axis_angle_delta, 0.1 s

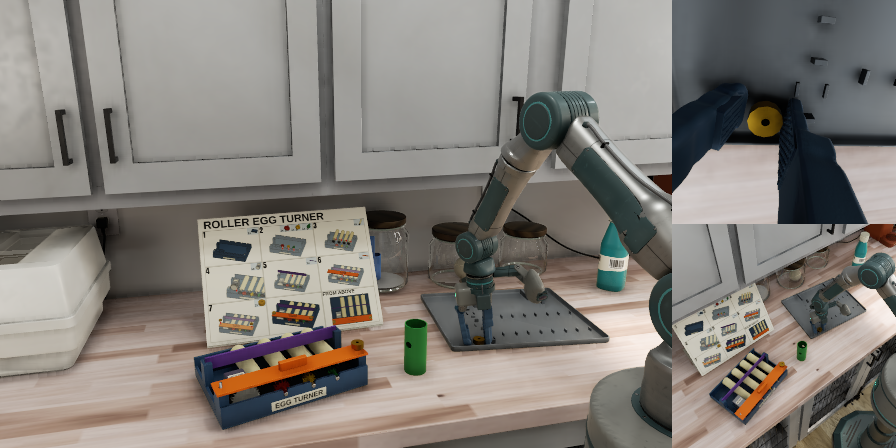R 559 -115 17, -7 -10 -99, -60 -79 13, 32. Base. Camera -284 816 648, 83 -50 -26, -52 -85 -2

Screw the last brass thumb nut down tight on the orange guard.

position: -0.1 0.1 0.0; gripper: 0.0
base: 0.0 0.0 0.0
